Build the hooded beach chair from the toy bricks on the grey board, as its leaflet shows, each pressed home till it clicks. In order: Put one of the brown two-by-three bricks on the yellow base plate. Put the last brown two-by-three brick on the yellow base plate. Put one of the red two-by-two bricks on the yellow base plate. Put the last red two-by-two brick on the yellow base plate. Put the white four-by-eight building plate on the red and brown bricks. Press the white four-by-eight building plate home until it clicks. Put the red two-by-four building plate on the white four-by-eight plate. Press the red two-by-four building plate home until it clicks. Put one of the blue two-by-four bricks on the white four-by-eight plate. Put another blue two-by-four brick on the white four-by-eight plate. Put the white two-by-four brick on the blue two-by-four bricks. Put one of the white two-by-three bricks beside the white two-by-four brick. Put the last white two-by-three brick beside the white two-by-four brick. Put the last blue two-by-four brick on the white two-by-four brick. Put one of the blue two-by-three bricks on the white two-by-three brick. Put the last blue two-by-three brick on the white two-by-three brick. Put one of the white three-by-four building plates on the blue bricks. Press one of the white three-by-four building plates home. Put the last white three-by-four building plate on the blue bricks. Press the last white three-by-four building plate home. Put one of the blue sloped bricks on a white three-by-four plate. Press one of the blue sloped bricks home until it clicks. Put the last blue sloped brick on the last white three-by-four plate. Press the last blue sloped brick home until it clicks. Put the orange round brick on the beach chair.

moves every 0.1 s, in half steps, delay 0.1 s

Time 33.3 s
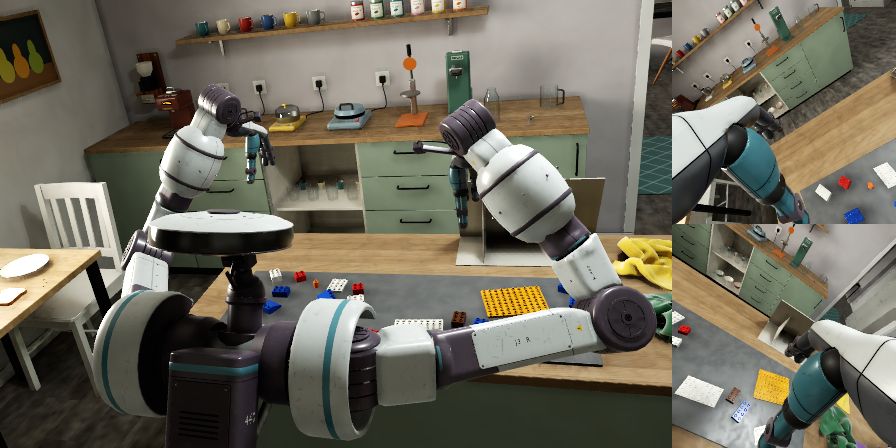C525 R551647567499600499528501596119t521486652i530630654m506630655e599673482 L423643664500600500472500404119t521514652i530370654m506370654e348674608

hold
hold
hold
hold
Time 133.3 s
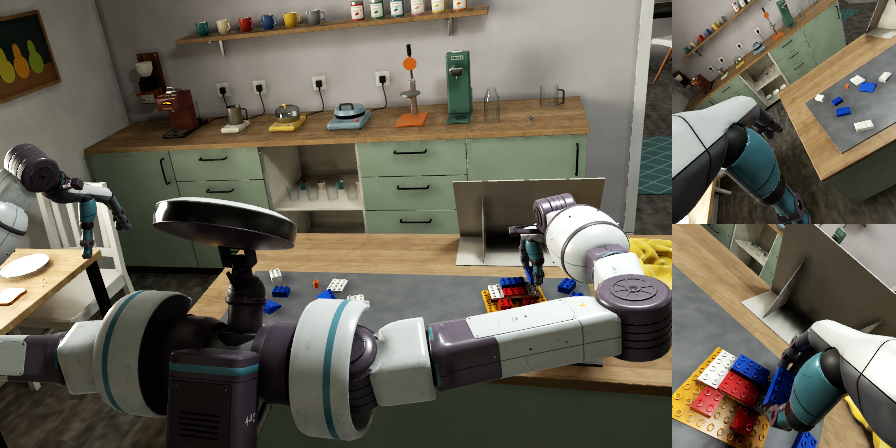C525 R601718606500600500505500600059t522518653i534597655m509597654e601660466 L339643577500600500471500404119t521514652i530370654m506370654e260659497

hold
R498502501
R497506503
R497510503
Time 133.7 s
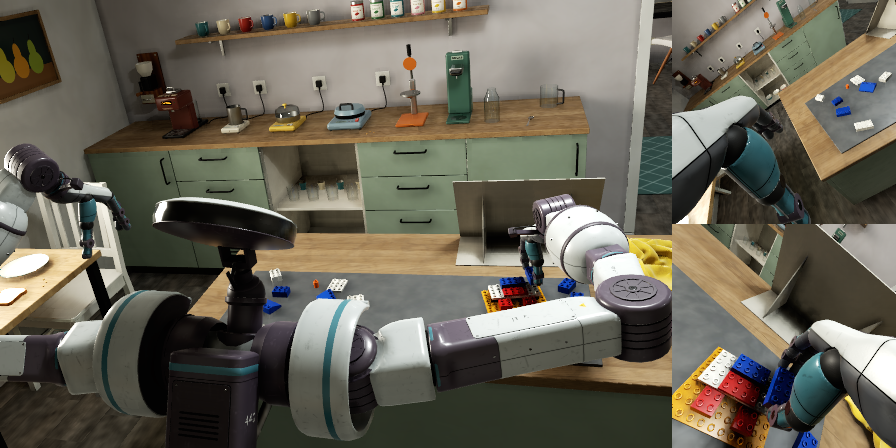C525 R600719607501600500505500600059t522518653i534597655m509597654e601660466 L339643576500600500471500404119t521514652i530370654m506370654e260659497

R496514502
R498516501
R500518500
R498516501
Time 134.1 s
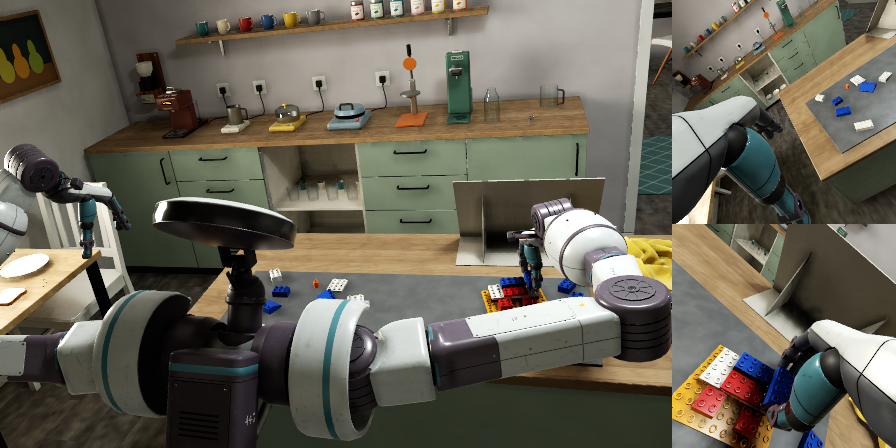C525 R600722607501600500505500600059t522518653i534597655m509597654e601661467 L339643577500600500471500404119t521514652i530370654m506370654e260659497

R497514499
R497512499
R498510501
R500508500
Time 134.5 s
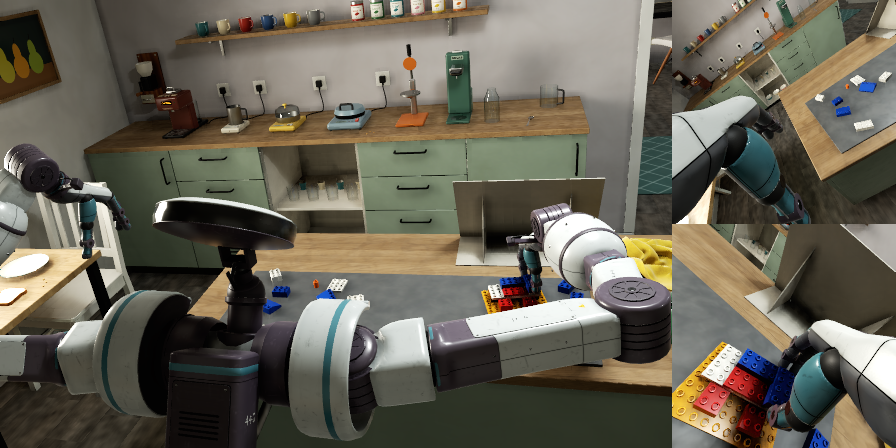C525 R599725607501600500505500600059t522518653i533597655m509597654e601661467 L339643576500600500471500404119t521514652i530370654m506370654e260659497

R500508500
hold
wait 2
R500510500t501524497i499489499m500489498
R500516500t502532494i499484498m500485497
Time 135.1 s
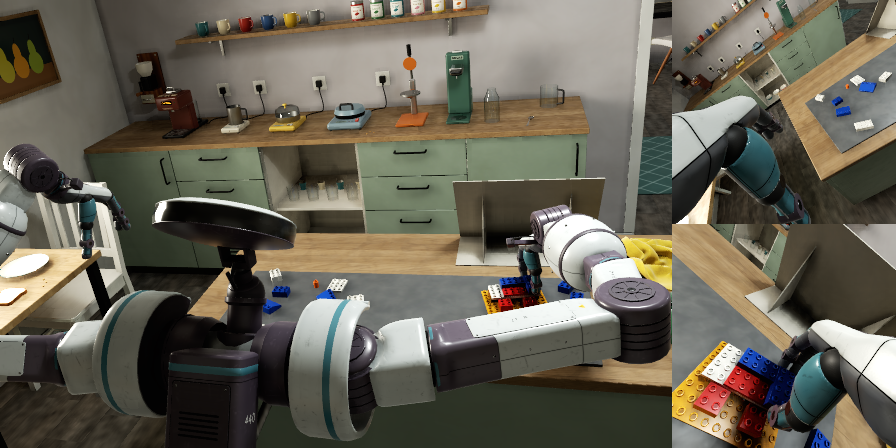C525 R599725607501600500505500600059t521518653i533597654m509597654e601661467 L339643576500600500471500404119t521514652i530370654m506370654e260659497

R500520500t502533493
R500526500e497500503
R502530499t502532494e499498503
R502534499
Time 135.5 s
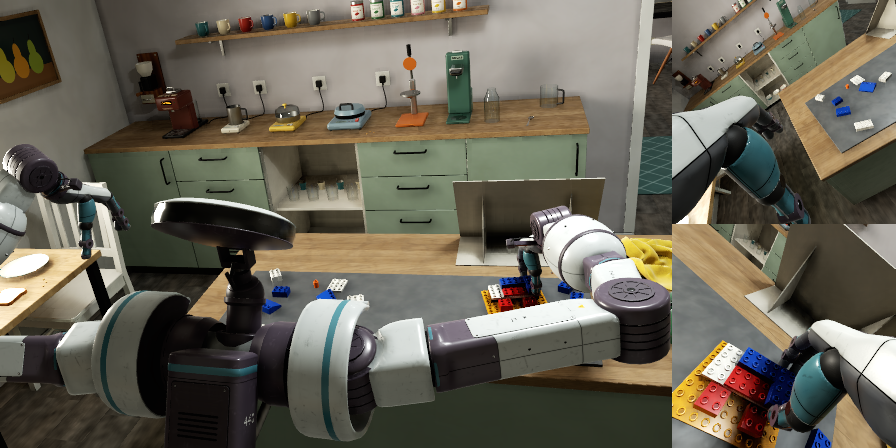C525 R599726607501600501506499600057t521519653i533596655m509597654e601661467 L339643576500600500471500404119t521514652i530370654m506370654e260659497

Rt503530494i499485498
hold
Rt503529495i499486498m499486497
hold
Rt503528495
R500520500m500487497
R500514500
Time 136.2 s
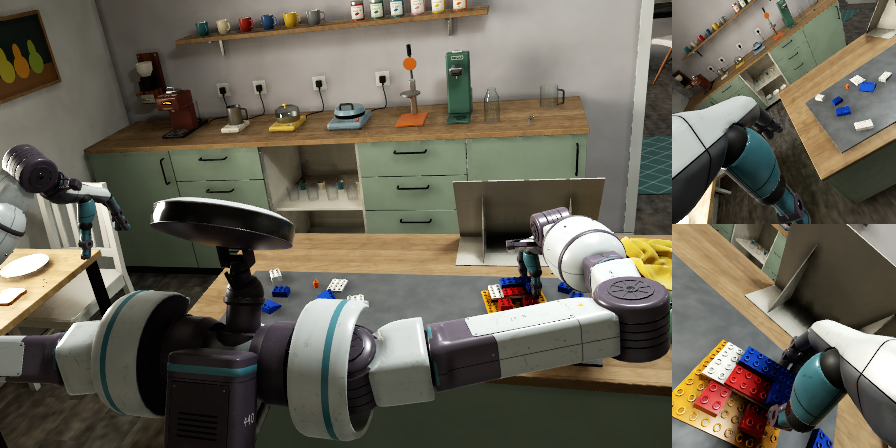C525 R599726607501600501506499600058t521519653i533596654m509597654e601661467 L339643576500600500471500404119t521514652i530370654m506370654e260659497

R500508500
R500504500499500503500t502522497i499490499m500490498
R500502500t500507500i500496500m500496500
Rt500499500i500501500m499500500
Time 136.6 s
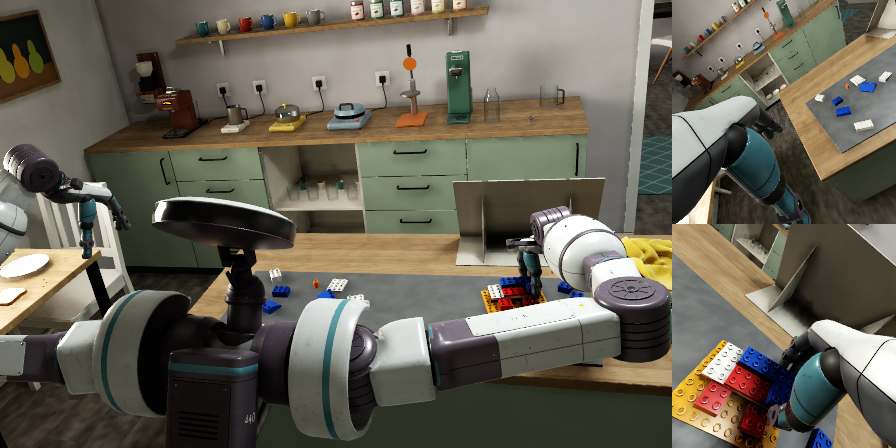C525 R599726607500600500506500600058t521518653i533596655m509597654e601661467 L339643576500600500472500404119t521514652i530370654m506370654e260659497

Rm500501500
Ri500501500
Rt500500499i500501500m500501500
Rt500498500i500503500m500503500
Rt500495500i500505500m500505500
hold
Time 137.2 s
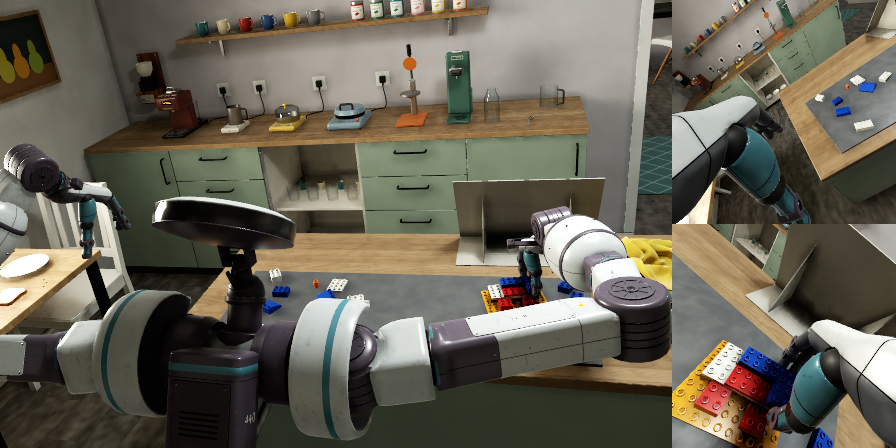C525 R599727607500600500506500600065t521515653i533600655m509600654e601661467 L339643577500600500471500404119t521514652i530370654m506370654e260659497

Rt501498500i500502500m500502500
Rt501500500
R500492500
R500482500
